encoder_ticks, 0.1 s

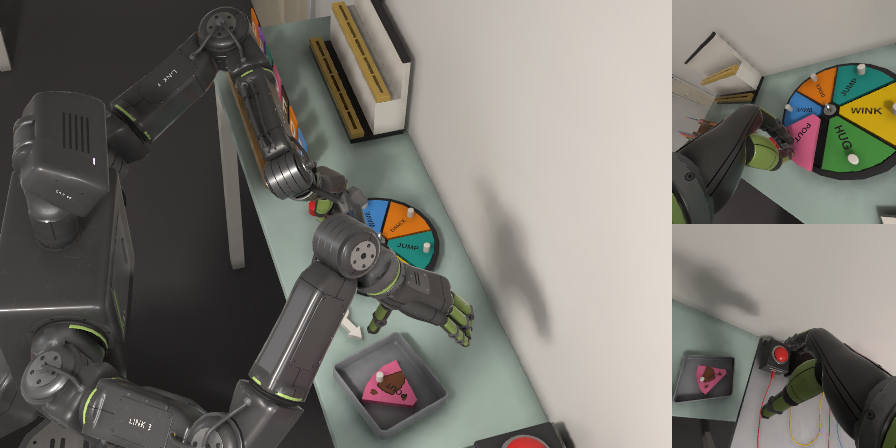R joints 114 37 -67 80 -103 103 -141, 534 -217 322, 0 0 -100, 100 0 0, 96, tips 15 -12 123, 21 106 124, 4 106 125, -13 107 122, -28 104 102. L joints 116 39 -111 120 77 -100 129, 443 208 61, -1 0 -100, -60 -80 1, 3, tips 15 -37 125, 23 -54 126, 6 -56 126, -10 -43 56, -22 -42 51. Torso joints 255. Camera 340 -1017 1478, 6 65 -76, 100 -7 2
3348,2473,1286,2957,877,3219,444,96,15,-12,123,21,106,124,4,106,125,-13,107,122,-28,104,102,3368,2493,781,3408,2927,907,3516,3,15,-37,125,23,-54,126,6,-56,126,-10,-43,56,-22,-42,51,255

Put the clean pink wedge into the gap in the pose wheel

3348,2473,1286,2957,877,3219,443,96,15,-12,123,21,106,124,4,106,125,-13,107,122,-28,104,102,3362,2476,778,3390,2936,900,3499,0,15,-46,122,23,-50,124,6,-50,123,-10,-43,56,-21,-42,51,255
